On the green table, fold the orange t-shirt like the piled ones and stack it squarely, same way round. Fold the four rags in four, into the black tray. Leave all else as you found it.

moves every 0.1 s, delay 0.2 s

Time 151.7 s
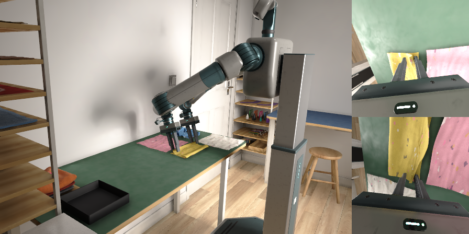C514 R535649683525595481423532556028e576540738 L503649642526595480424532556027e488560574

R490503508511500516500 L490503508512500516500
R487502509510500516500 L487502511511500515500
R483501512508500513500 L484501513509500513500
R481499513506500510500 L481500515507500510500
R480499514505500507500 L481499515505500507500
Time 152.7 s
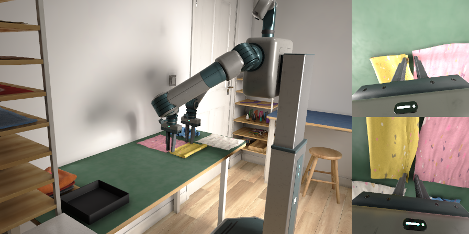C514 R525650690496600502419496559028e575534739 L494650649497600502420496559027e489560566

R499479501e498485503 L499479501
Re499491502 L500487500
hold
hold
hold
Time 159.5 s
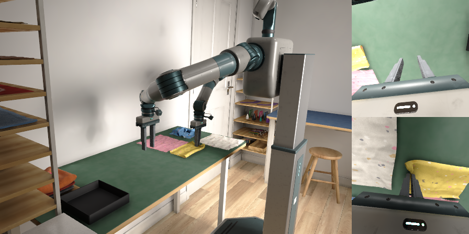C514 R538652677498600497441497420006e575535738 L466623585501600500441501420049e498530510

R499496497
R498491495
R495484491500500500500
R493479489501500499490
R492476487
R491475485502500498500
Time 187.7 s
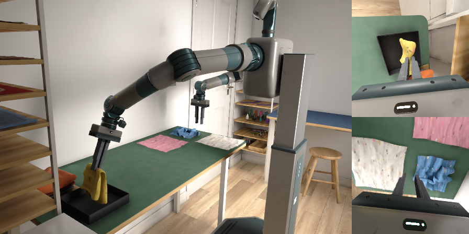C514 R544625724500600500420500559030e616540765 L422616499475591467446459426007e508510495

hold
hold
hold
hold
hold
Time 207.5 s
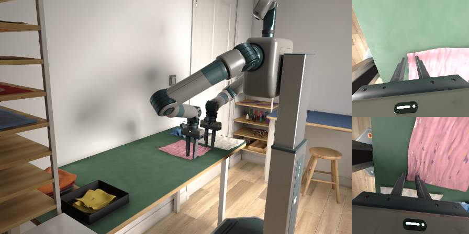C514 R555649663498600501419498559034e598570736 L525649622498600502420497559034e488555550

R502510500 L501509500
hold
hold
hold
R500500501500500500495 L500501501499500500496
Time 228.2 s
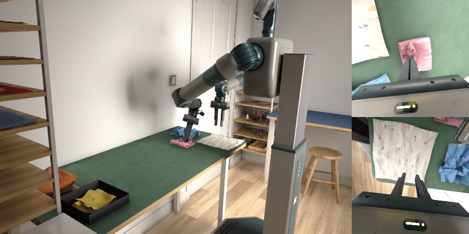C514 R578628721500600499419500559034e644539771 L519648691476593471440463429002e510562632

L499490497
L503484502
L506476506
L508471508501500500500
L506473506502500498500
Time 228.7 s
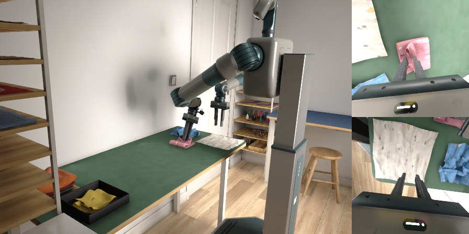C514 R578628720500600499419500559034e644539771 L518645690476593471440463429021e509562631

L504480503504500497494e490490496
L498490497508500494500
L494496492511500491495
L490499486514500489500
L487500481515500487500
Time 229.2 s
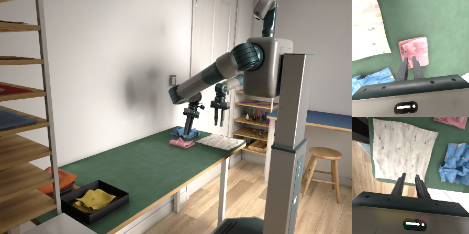C514 R579628721499600499419500559034e644539771 L519638692479595476439468427010e506558631

L485500479516500487500
L485500479515500488496
L486501481513500490500
L488505484511500492500
L490515486
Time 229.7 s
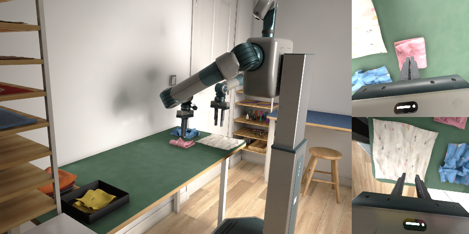C514 R578628720500600499419500559034e644539771 L514638686496600495436493424003e495560610

L492525488504500497500
L495530491
L496528494
L498523496
L499517498
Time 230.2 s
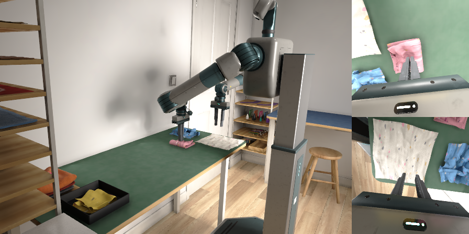C514 R578628720500600499419500559034e644539771 L510645682502600502436503424003e493563598

L500510499
L501505499500500500514
L503502501e500499505
L505500504500500500527
L506500506
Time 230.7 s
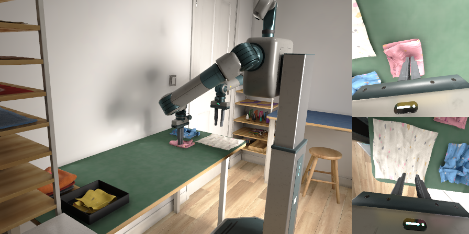C514 R578628720500600499419500559034e644539771 L510651681502600502436503424017e495566597

L507500507500500500514
L508499508
L508499508500500500513
L508499508
L508500508501500500514
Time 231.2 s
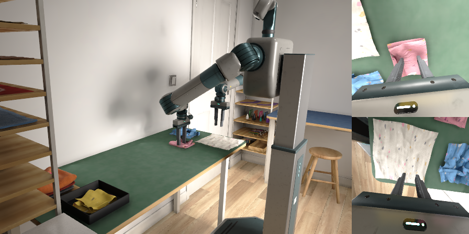C514 R578628720500600499419500559034e644539771 L512651684502600502436503424057e495566600

L508500508
L508500507501500500514
L508499508
L507500507500500500513
L508499508
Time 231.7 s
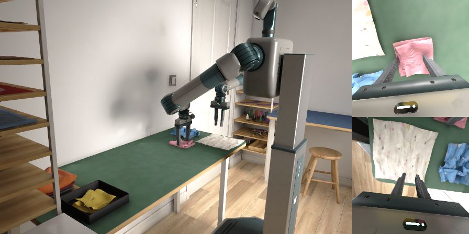C514 R579628720500600499419500559034e644539771 L515651687501600502436503424087e497566603

L507500507
L506499506
hold
hold
hold
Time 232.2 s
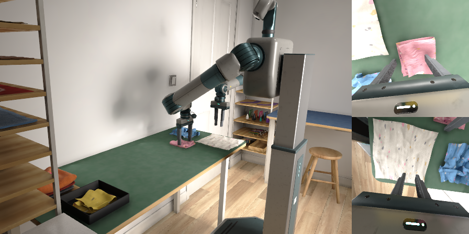C514 R578628721500600499419500559034e644539771 L518651690501600502436502424100e499567607

hold
L501492499
L501485499
L500476499
L500473499500501500495
L499477498500507500500
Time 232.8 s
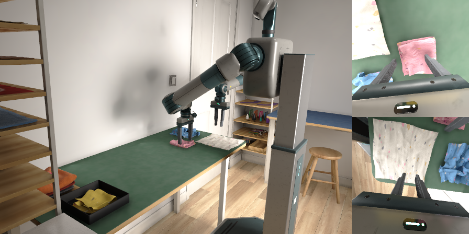C514 R578628721500600499419500559034e644539771 L518648690501600502435503424100e498567607

L500486498500514500493e493487503
L501494496500520501500
L502497495500524501495
L503499493500525501500
L504499492500525501495
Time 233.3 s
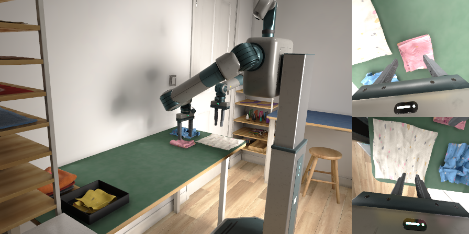C514 R578628721500600499419500559034e644539771 L518642690501600502425502433084e496562607

L504499491500525501500
L505499491500525501495
L505499490500525501500
L505500489500525501495
L505500488500525501500
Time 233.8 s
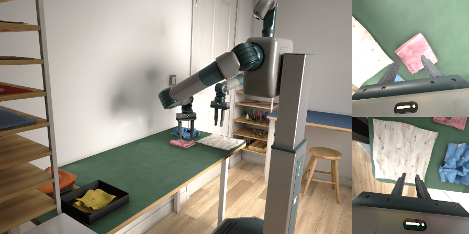C514 R578628720500600499419500559034e644539771 L519642687501600502408501462074e494560606

L505499488500525501495
L506499488500525502500e494491500
L506499488500525502495
L506500488499525502500
L505500488499525501495
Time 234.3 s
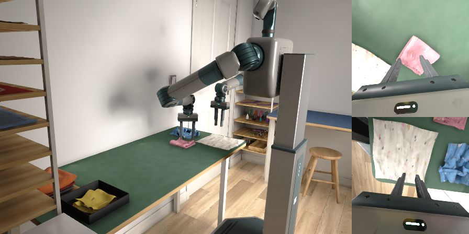C514 R578628720500600499419500559034e644539771 L521642683499600502400499494059e491557604

L505500489499525501500
L504500490500525501494
L504500491500525501500
L504500492500525501495
L503500493500525501500
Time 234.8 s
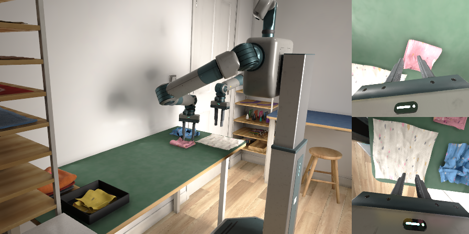C514 R578628720500600499419500559034e644539771 L523642679498600502404497527048e489554604

L503500495500525501500
L502503496500522501500
L501506497500518501500
L501514498
L501521498500506500497
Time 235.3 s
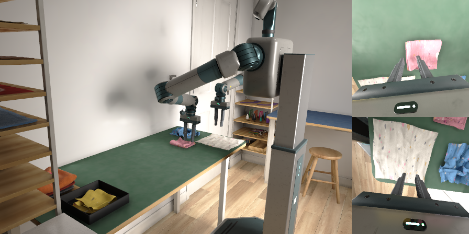C514 R578628721500600499419500559034e644539771 L524643677497600502417496556043e488552603

L501523499e506509504
L501520499
hold
L500507498
hold
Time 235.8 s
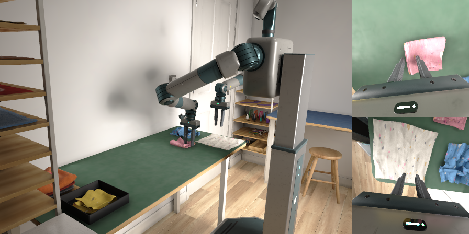C514 R578628721500600499419500559034e644539771 L524650677497600502422496562040e489554604

hold
hold
L500500499
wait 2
L499500500500500501495
L498500500501500501489
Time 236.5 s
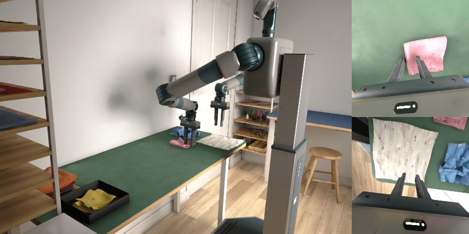C514 R579628720500600499419500559034e644539771 L524651677497600503422496562040e490554604

L497500501501500502500
L497501501502500502494
L496501502502500503500
L496501502502500503494
L495501502502500503500
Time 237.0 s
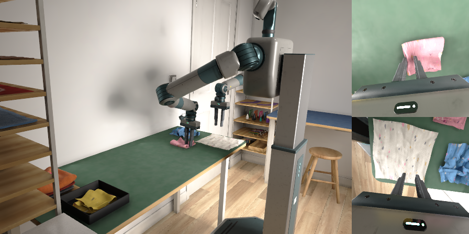C514 R579628720500600499419500559034e644539771 L523651678495600504422494562023e490554604

L495501502502500502493
L495501502502500502500
L495501502502500503494
L495501503502499503494
L495501502502499503495
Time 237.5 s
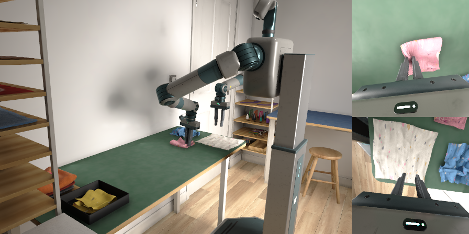C514 R579628720500600499419500559034e644539771 L522651679492600506423490563009e490555604

L496501502502500502495
hold
hold
hold
L498492499501499501500
L497481500
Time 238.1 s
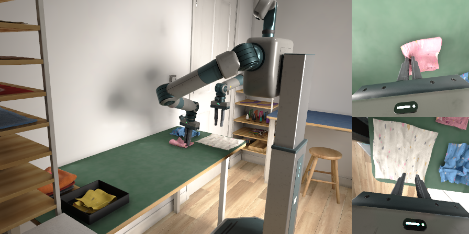C514 R579628720500600499419500559034e644539771 L520651680490599508423487562008e490555604

L495465501501498502500
L492452501501498502500
L485444500501498502500
L477442496501498501500e481462491
L471446491501497501500e481463484
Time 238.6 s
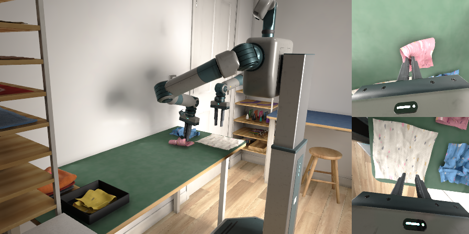C514 R578628721500600499419500559034e644539771 L519641681488599509422485561008e488551603

L469454484
L470465476501498501500
L472473469
L472480462501500502500
L472483456501500502500
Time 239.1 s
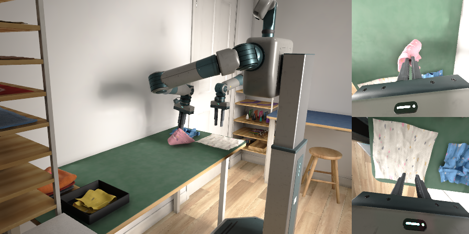C514 R578628721500600499419500559034e644539771 L508623676486598511420483558008e480538597

L471485451501500502500
L471487447501500502500
L471489443e497482437
L471490440501500502500e501482435
L470491438e504480432
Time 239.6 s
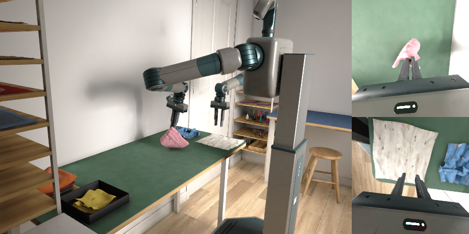C514 R578628720500600499419500559034e644539771 L496617660484598512421480558008e476532577

L470492438501500502500
L470493438
L471494439501500502500
L472495441
L473495443501500502500
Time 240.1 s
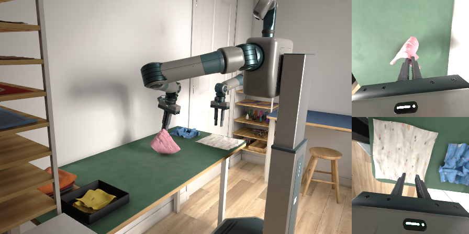C514 R578628720500600499419500559034e644539771 L484614637482597514421477557008e477525551

L473496445501500502500
L473496445501500502500
L473496445501500502500
L473496445501500502500
L474496445501500502500
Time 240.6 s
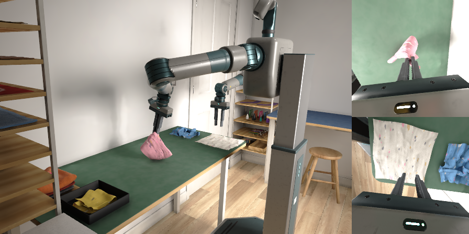C514 R578628720500600499419500559034e644539771 L472613615480597515422475557008e485520527

L474496444501500503500
L474496444
L474497444501500502500
L474497445502500502500
L474497445
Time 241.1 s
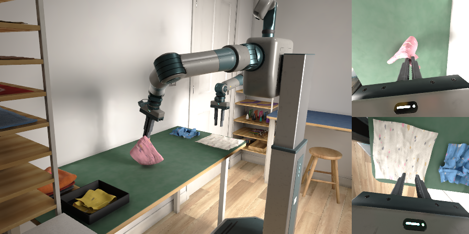C514 R578628720500600499419500559034e644539771 L461612595478596517423472557008e495514509

L474497445501500503500
L474497445501500503500
L474497445
L473497445501499502500
L472498445501499502500
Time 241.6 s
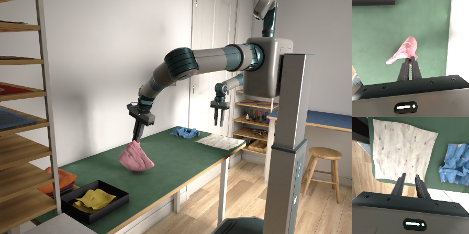C514 R578628720500600499419500559034e644539771 L450611574475595519423469556008e506510497

L472498446501499503500
L471498446501500503500
L471498446501500503500
L471498447
L471498447501500502500
